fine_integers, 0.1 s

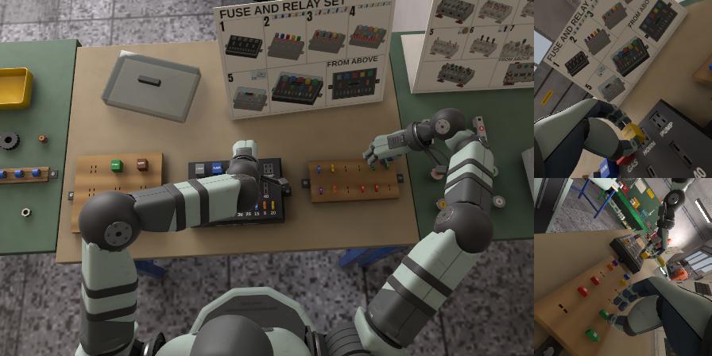R 504 -352 922, -1 8 -100, -1 100 8, 14, tips 13 26 104, 20 53 105, 5 53 105, -8 34 55. L 505 -39 945, 0 0 -100, -100 -1 0, 22, tips 13 -22 104, 20 -56 105, 6 -56 105, -8 -35 47. Base. Camera 159 -68 1897, 31 -1 -95, -4 -100 -1
50386,-35168,92240,164,-31298,-1202,1411,1259,2603,10429,1989,5270,10542,543,5278,10515,-832,3389,5535,50517,-3942,94503,22268,-22140,45,2152,1285,-2213,10418,2005,-5640,10473,550,-5608,10486,-827,-3512,4717,0,0,0

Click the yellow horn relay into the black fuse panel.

50426,-35130,92144,165,-31296,-1202,1419,1271,2584,10432,2021,5217,10550,545,5284,10512,-830,3388,5545,50551,-3926,94430,22244,-22207,89,656,1372,-3353,10109,1886,-5121,10302,519,-4980,10278,-825,-3515,4709,7,-8,-2
